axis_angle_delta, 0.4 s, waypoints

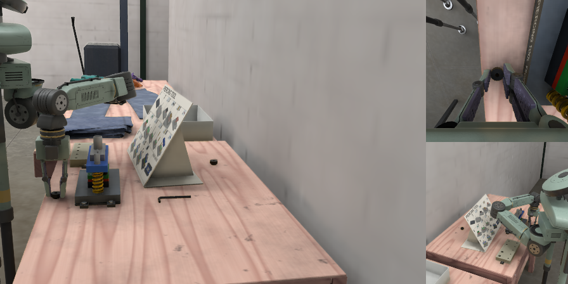R 179 -458 26, 0 0 -100, 92 -39 0, 25. Base. Camera -191 -1710 497, 56 79 -25, 82 -58 4

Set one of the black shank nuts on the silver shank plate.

position: 0.0 0.0 4.0; gripper: 2.1
base: 0.0 0.0 0.0
